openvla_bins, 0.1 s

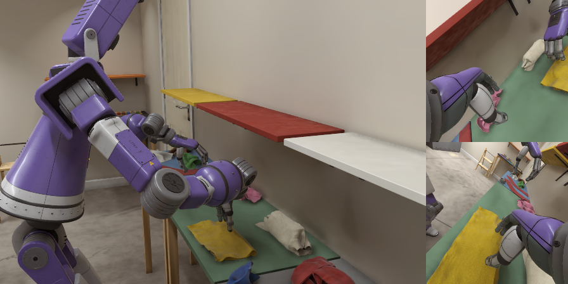R 41 258 1330, 2 98 22, -29 -21 94, 62, tips 15 8 124, 21 85 125, 3 85 125, -12 85 122. L -71 94 1579, 27 92 28, -96 25 9, 55, tips 15 -12 124, 21 -82 125, 4 -82 125, -13 -82 121. Base. Camera 605, -2 -98 -22

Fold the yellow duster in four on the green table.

126 131 128 129 127 128 165 128 128 128 128 128 128 128 128 128 128 128 128 128 128 128 128 128 128 148 128 128 128 128 128 128 128 128 128 128 128 128 128 128 128
